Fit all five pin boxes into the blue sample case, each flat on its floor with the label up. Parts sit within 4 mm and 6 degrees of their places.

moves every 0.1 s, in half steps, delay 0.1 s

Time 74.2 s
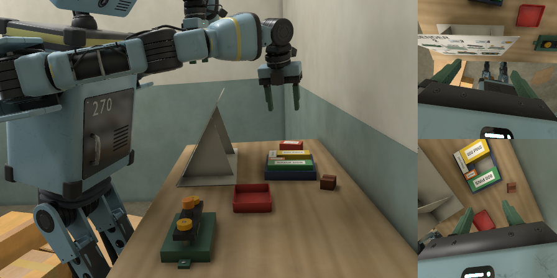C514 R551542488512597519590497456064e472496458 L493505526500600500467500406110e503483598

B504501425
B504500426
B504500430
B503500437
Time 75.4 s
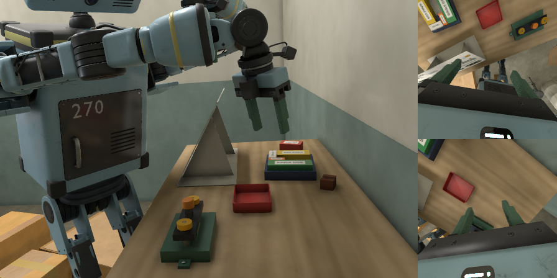C514 R531541428519597512564497423064e445496432 L494505487500600500431500427110e533483545

hold
L513508513500504500500e502498526
L527518530500508500500e503498556
L543526550500514500500e502500586
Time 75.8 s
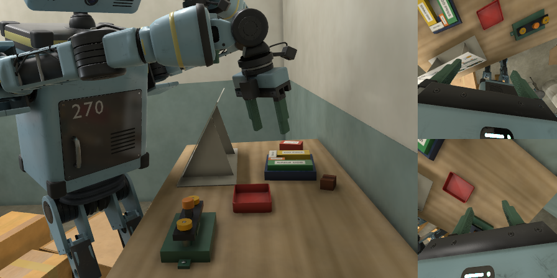C514 R531542428519597512564497423064e445496432 L496507490500600500429500429110e533483551

L556532563500518500500e496500607
L561540569500520500500e490510611
L563538568500522500500e488524606
L565538570500524500500
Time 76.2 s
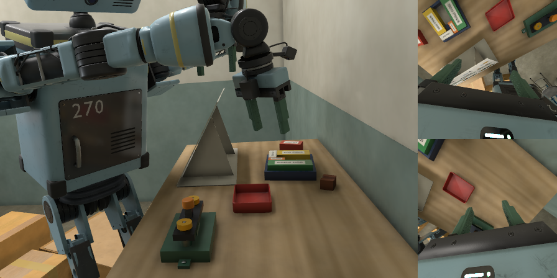C514 R531542428519597512564497423064e445496433 L508514503500600500420500439110e532484569

L565540570500524500500
L565540570500526500500
L563540570500526498500
L563540572500526498500
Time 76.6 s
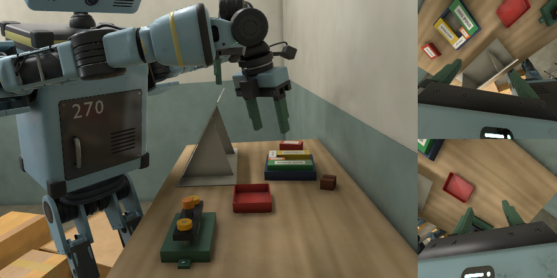C514 R531541428519597512564497423064e445496432 L524524520500600499409500458110e526496593

L563540570502528500500
L565540570502528500500
L565540570500528498500
L563542570500528498500
